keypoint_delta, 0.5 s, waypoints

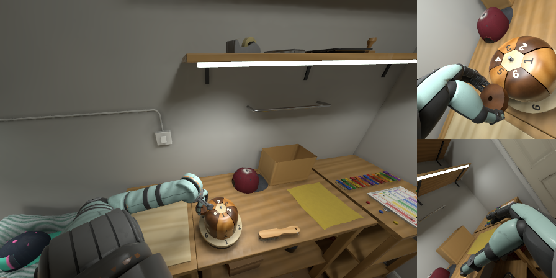R 420 463 -69, -24 2 97, 97 -6 25, 81, tips 13 -10 103, 18 89 104, 3 90 105. L -34 543 382, -6 99 -13, -33 -15 -93, 45, tips 12 -10 105, 17 -68 105, 3 -67 105. Base. Head 46 28. Camera 1539, -1 48 88, 100 1 0

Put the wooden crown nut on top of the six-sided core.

R502501500t500500500i500500500 L578498508545512544483493521t501480497i500513498m500507498 B500500500 E500500
